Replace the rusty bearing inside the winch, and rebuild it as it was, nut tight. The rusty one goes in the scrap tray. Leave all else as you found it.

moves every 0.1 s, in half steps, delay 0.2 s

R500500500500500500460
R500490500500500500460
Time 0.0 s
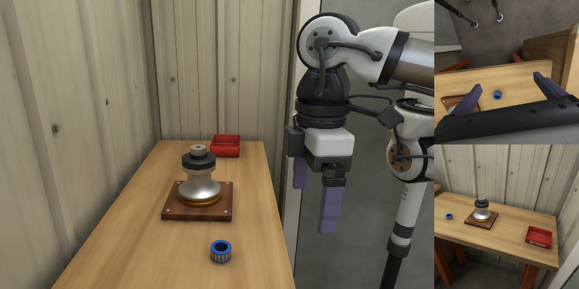C521 R533562347501600500503500400110e611526308

R500476500500500500460
R495456509500500500460
R487438520500502500463e462484504
R471444544e431492502
R455468567500502500500e410490505
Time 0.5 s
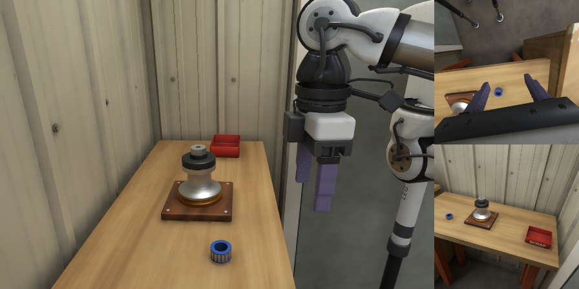C521 R532556348500600500503500400070e610524309

R443488583500504500500e397488514
R438496590e398482523
R437500592500504500500e404474535
R437500592500504502500e410470542
R437500592500504502500e413472547
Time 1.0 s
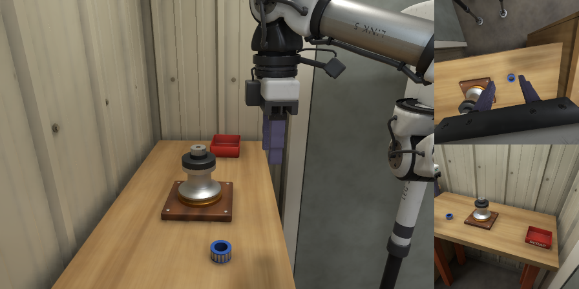C521 R519549367501600500500500400051e586520312

R437500592502504502500e403492549
R437500592e397506552
R437502592500504502500
R437502592500506502500
R438502590500508502500
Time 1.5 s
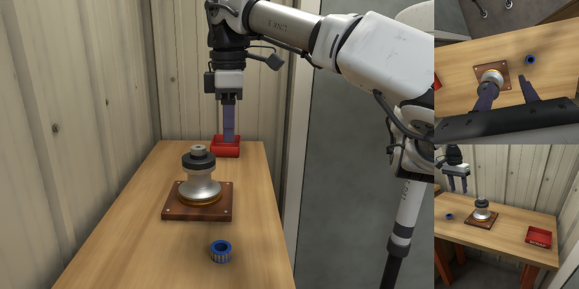C521 R500549395500600500496500400051e556515329

R448512576500512502500e425524558
R462524553500520500500e437542537
R476526528502520500500
R490516512502514502500
R498508502500508502500
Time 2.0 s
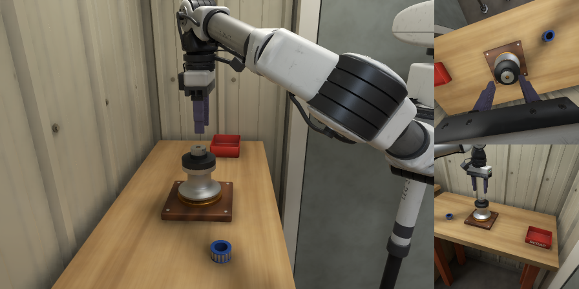C521 R488553412501600500483500401051e539520342

hold
hold
hold
R497510496
R495524495500502500500
R495540493500516500500
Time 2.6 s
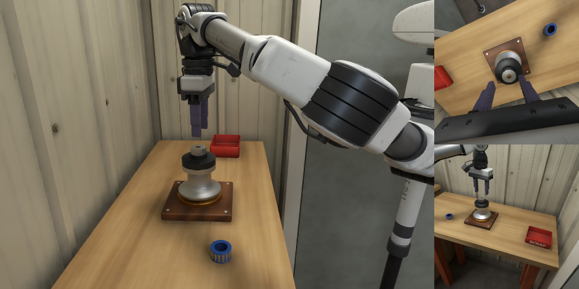C521 R488554412500600500479500402051e538521342

R495548493500530500500
R495540495500538500500
R498526498500536500500
R500514500500526500500
R500508500500514500500
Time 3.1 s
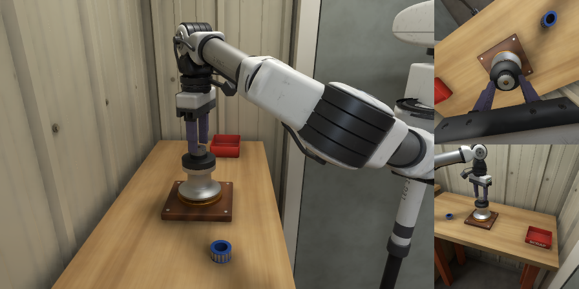C521 R487564411500600500458500409051e536529339

hold
hold
hold
R500500500500498500460
R500500500500492500460
R500500500500478500460
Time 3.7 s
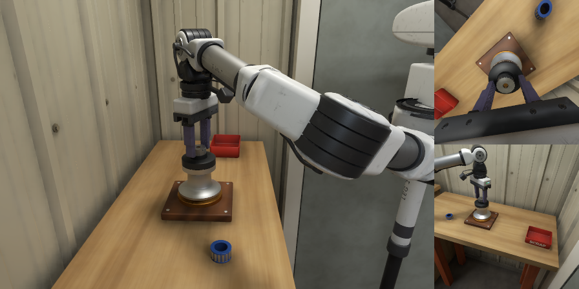C521 R487566411500600500450500413051e536530339

R500500500500460500500
R500500500500430500500
R498498498500402500464
R498498498500388500500e521458503
R498498498500384500500e511478502
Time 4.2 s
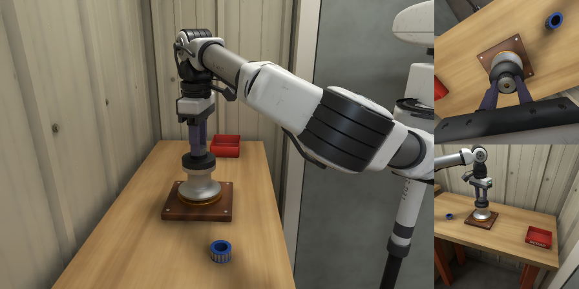C521 R487566412500600500488500401035e538526339

R497498496500384500500
R497498496500384500500e500502498
R499498496500384500500
R499498496502384500500e498506498
R499498496502384500500e502502498
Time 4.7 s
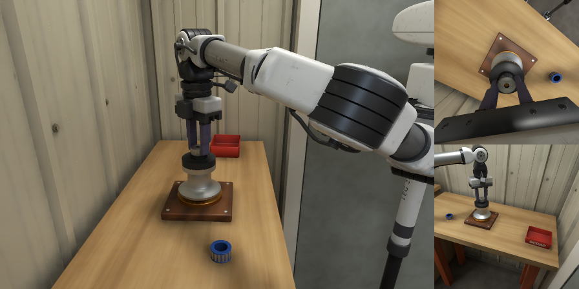C521 R487566412500600500581500441034e540522340

R499498496502384500500e500506498
R499498496500384500500e502496500
R501498496500384500500e500504498
R501498496500384500500e502496500
R501498496500384500500e500502498
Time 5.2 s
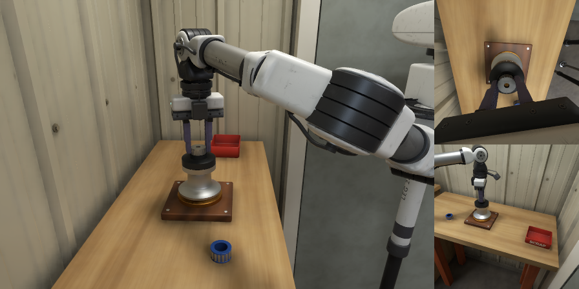C521 R487566412500600500591500541034e539523339

R502498498502384500500e502496500
R502498498502384498500e500504498
R502498498502384498500e502498500
R502498500502386500500e500504498
R502498500502386500500e504498497
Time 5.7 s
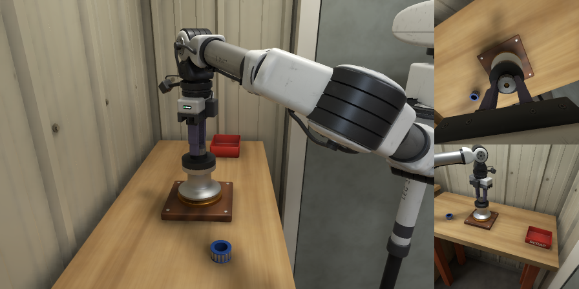C521 R487566412500600499508501600034e539522340

R502498500502384500500e500504498
R502498500502384500500e504498497
R502498502504386499500e499506496
R502498502504386501500e504498497
R500498502502390502500
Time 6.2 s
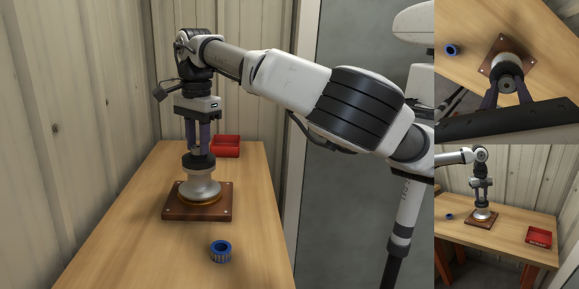C521 R487566411500600499423501564034e540522340

R500498502502412502500
R500498502502442502500
R500498502500470502500
hold
hold
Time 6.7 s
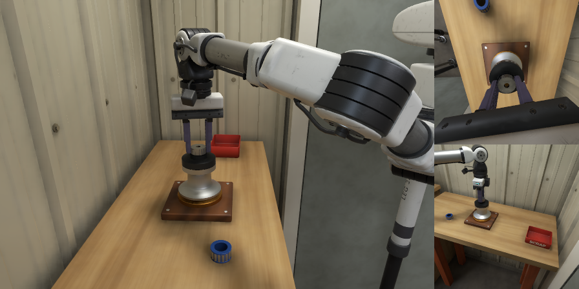C521 R487566411500600500402500482034e542517340

R500498502500504500510
R500498502500510500500
R500498502500524502500
R500498500500540500500e489520496
R500500500500572500500
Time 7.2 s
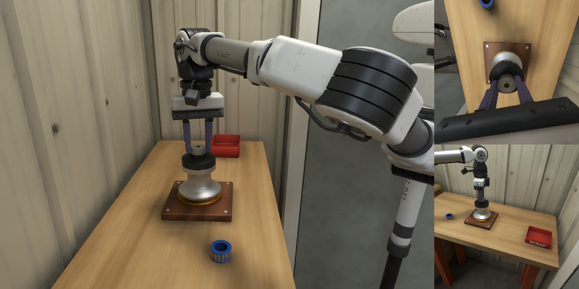C521 R487565411500600500402500482043e542517341

R498500500500602500500
R500500500498616500500
R500500500498618500500
R500500500500620500500
R500500500500620500500
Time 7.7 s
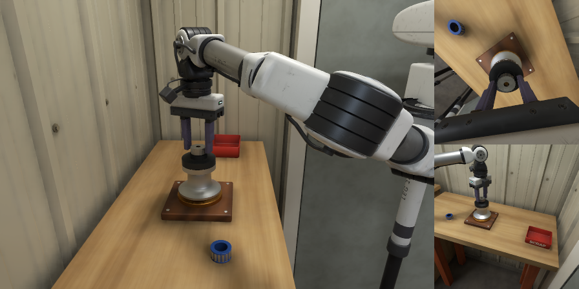C521 R487565412500600500421500561044e537527339

R500500500500618500500e496512499
R500500500498618500500
R500498498498618502500e502494500
R500500500500618500500
R502500500500618500500e502496500
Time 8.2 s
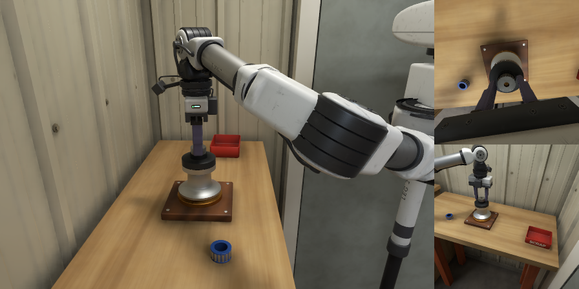C521 R487565412500600500518500598044e535531339

R500500500500620500500e502498500
R500498500498618500500e502498500
R500500500500618500500e500500500
R500500500500618500500
R500500500500618500500e502498500
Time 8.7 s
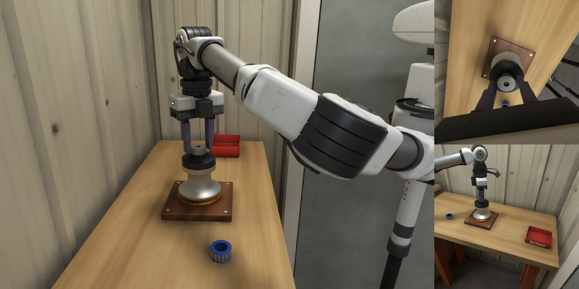C521 R487565412500600500596500529044e535530339

R500500500498620500500
R500498500498620502500e504492499
R500500500500618500500e500498500
R500500498500618500500e502496500
R500500500500618500500e500502500
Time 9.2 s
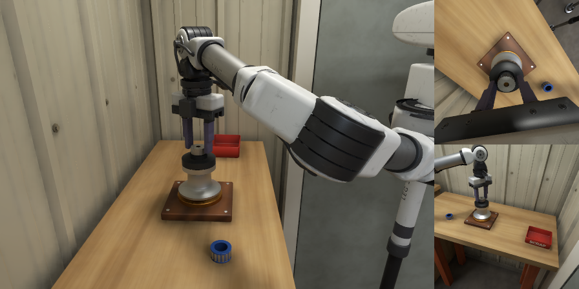C521 R487565412500600500569500428044e535531339

R500498500498618500500e502494500
R500498500498620500500e500498500
R500500500500614500500
R500502500500590500500
R498500500500560500500
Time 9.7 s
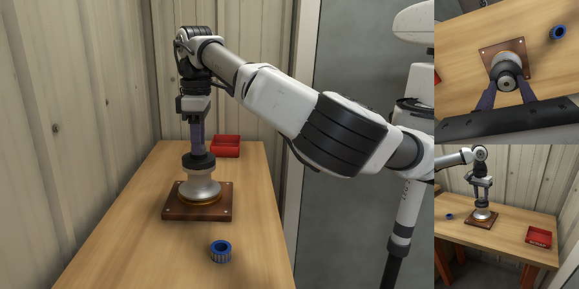C521 R487565411500600500468500405044e535532339

R500500500500530500500
hold
hold
hold
R500500500500496500460
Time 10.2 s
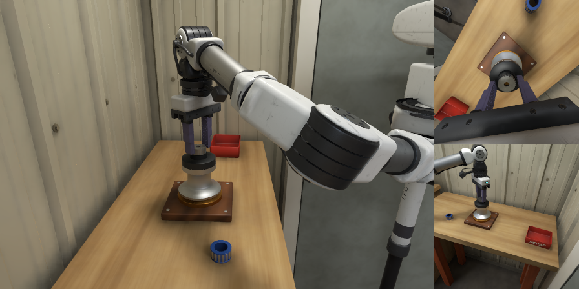C521 R487565411500600500435500424044e534534339

R500500500500492500460
R500500500500478500460
R500500502500460500500
R500498500500428500500e514472498
R500498500500400500464
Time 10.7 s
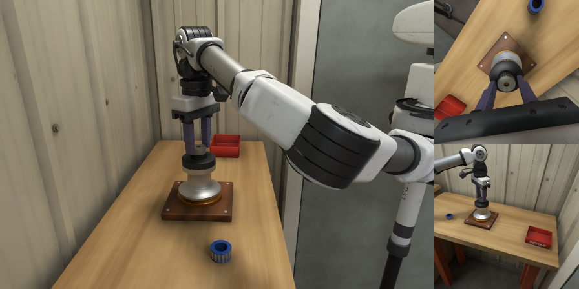C521 R487565411500600500441500419044e534534339

R500498500500386500500
R500498500500382500500
R500498500500382500500
R500498500502382500500e513476502
R500498500502380500500e508486501
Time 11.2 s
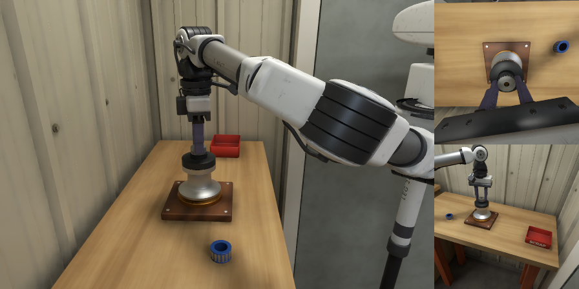C521 R487565412500600500536500407035e539523340

R500498500502380500500e500504498
R500498500502382500500e502498498
R500498500502382500500e500504498
R500498500500382500500e502496500
R500498500500382500500e500502500
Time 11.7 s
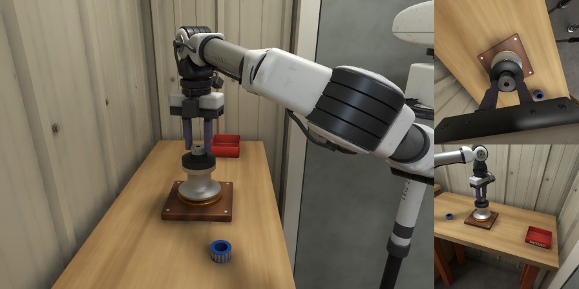C521 R487565411500600500598500478035e540522340

R500498500500382500500e502498500
R500498500502382500500e498504498
R500498500502382500500e504496497
R500498500502382500500e500502498
R500498500502380500500e502498500
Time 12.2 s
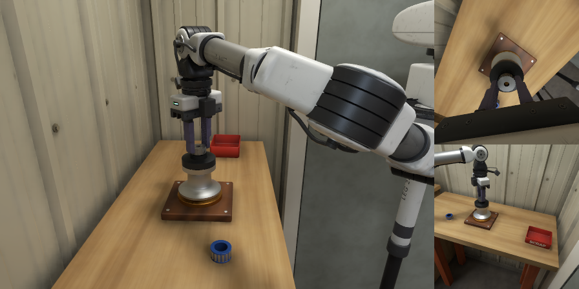C521 R487565411500600500556500583035e540522340

R502498500502380500500e500502500
R502498500502382500500e504496499
R502498500502382500500e500502498
R502498500502382500500e498506498
R502496500502382500500e500504498
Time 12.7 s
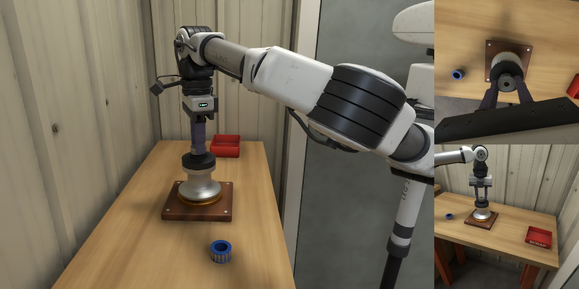C521 R487565411500600499452501588035e540521340

R500496500502382500500e506490499
R500496500502386502500e502498498
R500496500500410502500
R500498500500440500500
R502498500500470500500
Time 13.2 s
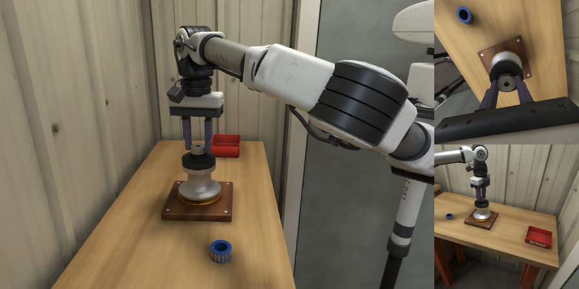C521 R487564411500600500400500501035e540521340

R500498500500490500500
hold
hold
hold
hold
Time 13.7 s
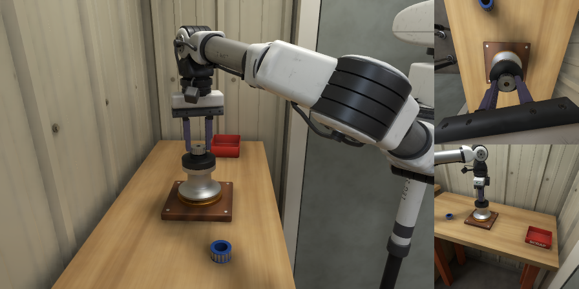C521 R487564411500600500402500482035e541519340

R502496500
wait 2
R500496500500504500510
R500496500500508500509
R500496500500522500500
R502496500500540500500e491520495
R502498500500572500500
R500502500500602500500
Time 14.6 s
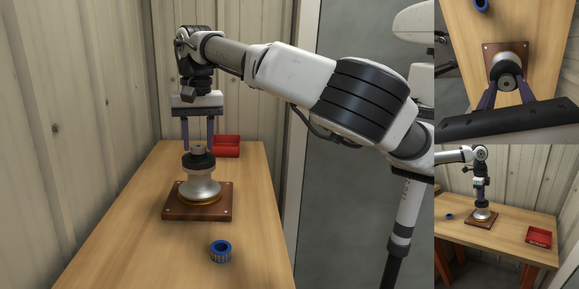C521 R487564411500600500400500498044e540521340

R498502500500616500500
R500500500498618500500
R500500500498618500500e490524500
R500502500500618500500e496510501
R500502500500618500500
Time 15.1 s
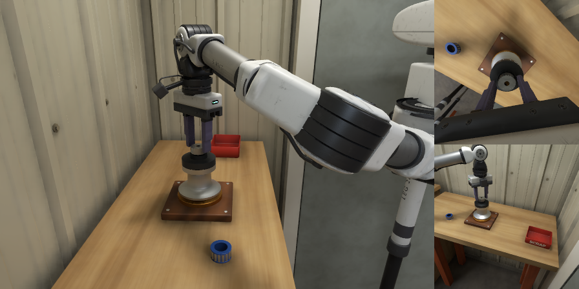C521 R487564412500600500446500584044e536530339

R500500500498618500500e502496500
R500500500498618500500
R500500500500618500500e504494497
R500502500500620500500
R500500500500620502500e504492499
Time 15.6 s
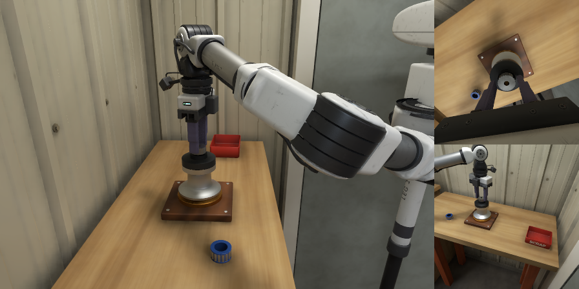C521 R487564412500600500550500587044e535530339

R500500500500618500500
R500500500498618500500e502496500
R500502500498618500500e500496502
R500500500498618500500e500502500
R500500500500620500500e500500500
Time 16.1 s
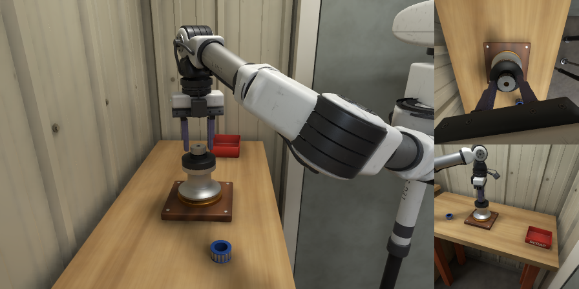C521 R487564412500600499600500495044e536530339

R500500500500620500500
R500500500498618500500e502496500
R500502500498618500500
R500500500498618500500e502496500
R500500500500618500500e502498500
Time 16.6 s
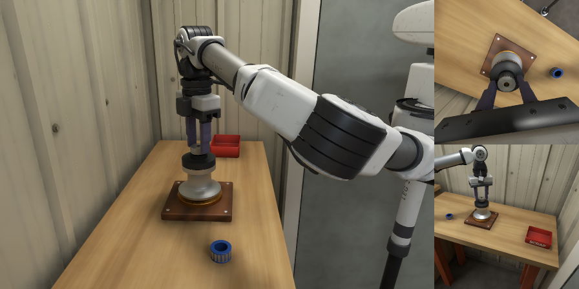C521 R487564412500600500551500414044e535531339

R500500500500618500500e502498500
R500500500498614500500e500498500
R500500500498590500500
R500500500500560500500
R500502500500530500500
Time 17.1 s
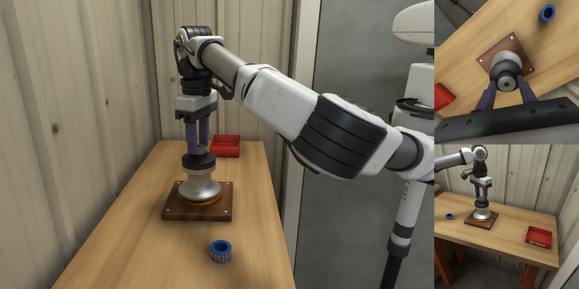C521 R487564412500600500450500414044e535531339

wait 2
R500500500500500500500
hold
R500500500500500500460
R500500500500496500460
R500500500500492500460
R500500500500478500500
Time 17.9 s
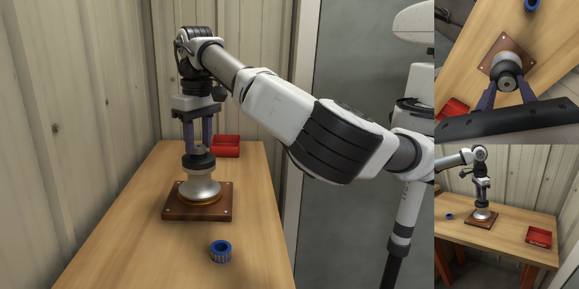C521 R487565412500600500434500425044e535532339

R500500500500460500460
R500500500500428500490e512474500
R500500500502398500490
R500498500502384500490
R500498500502382500500
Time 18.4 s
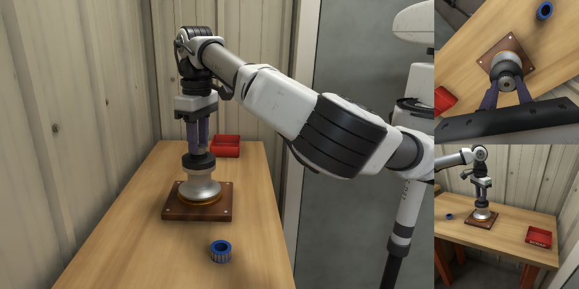C521 R487565412500600499461499408034e536529339

R500498500502382500500
R500498500502382500500e508484501
R500498500502382500500e498508498
R500498500502380500500e500504498
R500498500502380500500e500504498
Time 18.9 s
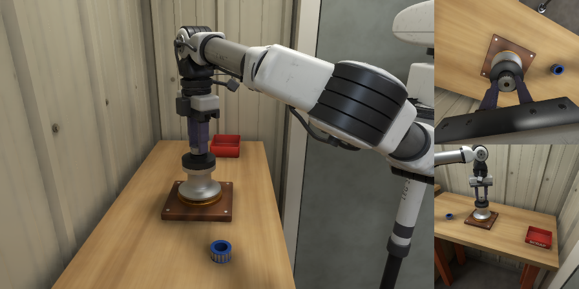C521 R487565412500600499571499429034e539522340

R500498500502382502500e504496497
R500498500502382502500e502500498
R500498500502380502500e504496497
R500498500502380500500e498506498
R502498500502382500500e502498500
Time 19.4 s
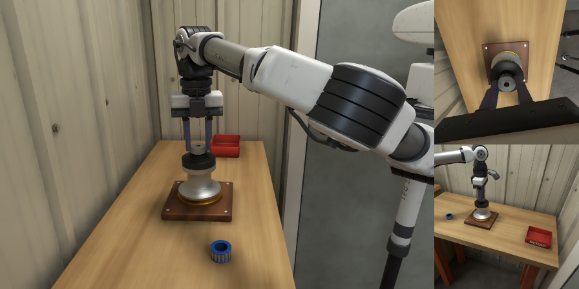C521 R487565412500600500598500520034e540522340

R502498500500382500500e500502500
R502498500502382500500e500500500
R502498500502382500500e498504498
R502498500502380500500e500498500
R502498500502380500500e500500500
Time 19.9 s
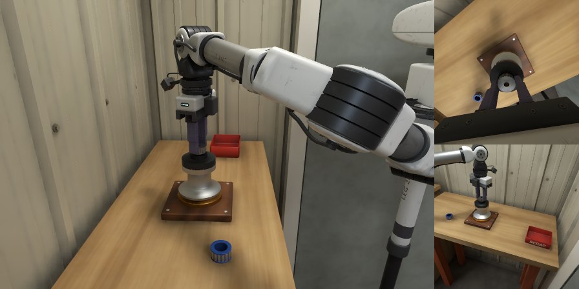C521 R487564411500600500516500599034e540522340

R502498500502382500500e502498500
R502498500502382500500e500502498
R502498500502382500500e498506498
R502498500502380500500e502502498
R500498500502386500500
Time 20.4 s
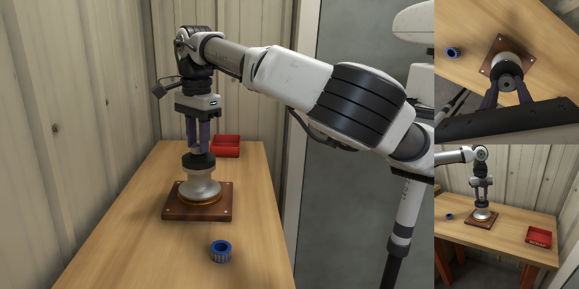C521 R487564411500600499419501559034e539522340

R500498500502410502500
R500498500502440502500
R500498500500470500500
R500498500500490500500
hold
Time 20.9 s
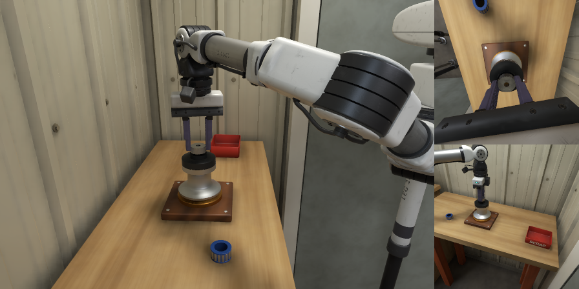C521 R487564411500600500401500483034e542517341

hold
R500498500500504500510
R500498500500508500500
R500498500500522500500
R500498500500540500500
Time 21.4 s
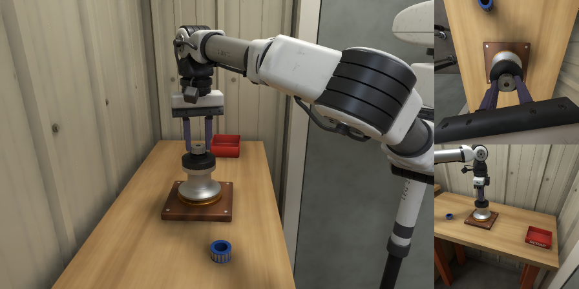C521 R487564411500600500401500484040e542517341

R500500500500572500500e485532494
R500502500500600500500
R500502500500614500500
R500500500498618500500
R500500500498618502500
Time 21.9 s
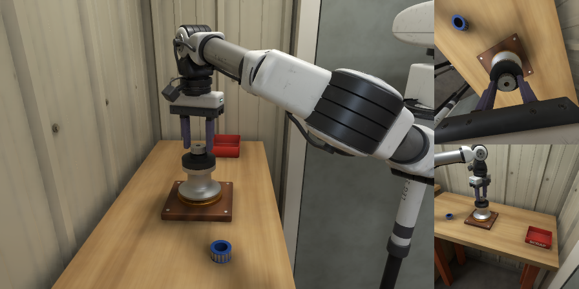C521 R487564411500600500410500543044e539523340

R500502500500618502500
R500502500500618500500e494512499
R500500500498618500500e500498500
R502500500498618500500e504488501
R502500500500620500500
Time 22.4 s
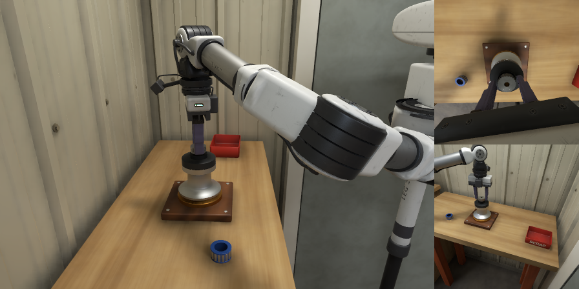C521 R487564411500600500497500600044e535531339

R500500500500618500500e500500500
R498500500500618500500
R500500500498618500500e502496500
R500502500500618500500e502496500
R500500500500618500500e502498500
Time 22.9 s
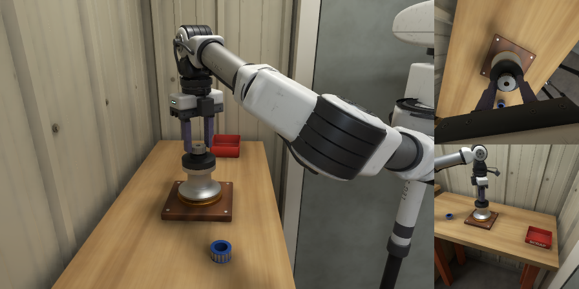C521 R487564412500600500592500538044e535531339

R500500500500618500500e500500500
R500500500498618502500
R500500500498618502500e502500498
R500502500500618500500e502496500
R500500500500618500500e504488501
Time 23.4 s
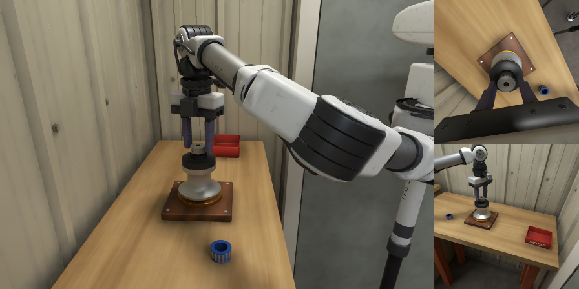C521 R487564412500600500583500445044e535531339

R500500500498618500500
R500500500498618500500e500496502
R500500502500618500500e500500500
R500498500500614500500
R500500500500590500500
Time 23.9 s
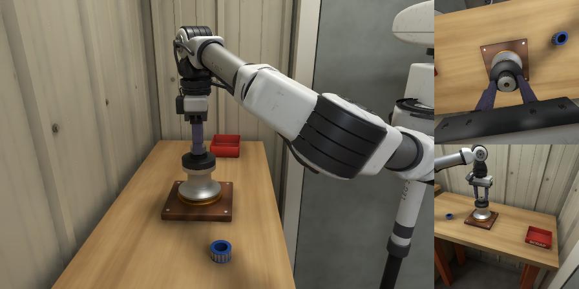C521 R487564412500600500479500402044e536530339

R500502500498560500500
R500500500498530500500
R500500500500510500500
hold
hold
